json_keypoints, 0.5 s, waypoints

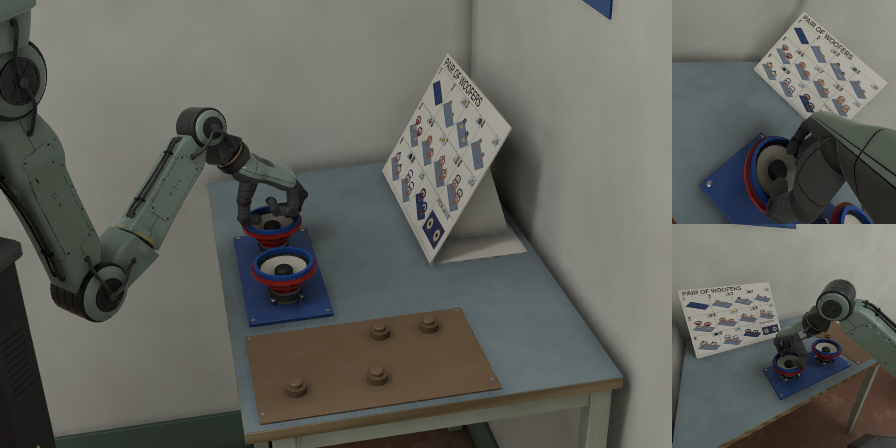R 561 -147 67, 0 1 -100, 73 -68 0, 25, tips 22 26 128, 22 88 129, 8 52 89, -13 48 80. Base. Camera -947 -1022 999, 79 39 -48, 42 -91 -5
{"arm": {"points": [560.3, -147.6, 187.3, 543.9, -131.1, 67.4, 577.1, -162.3, 67.2], "thumb": [21.8, 25.5, 128.2], "index": [22.2, 87.8, 129.4], "middle": [8.0, 52.4, 89.4], "ring": [-13.3, 48.4, 79.8]}, "base": [0.0, 0.0, 0.000]}

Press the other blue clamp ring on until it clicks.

{"arm": {"points": [560.5, -146.5, 186.6, 543.0, -130.7, 66.7, 576.6, -162.4, 66.6], "thumb": [22.8, 24.5, 129.2], "index": [21.9, 87.7, 130.7], "middle": [8.0, 52.4, 89.2], "ring": [-13.3, 48.4, 80.3]}, "base": [0.3, 0.0, 0.000]}
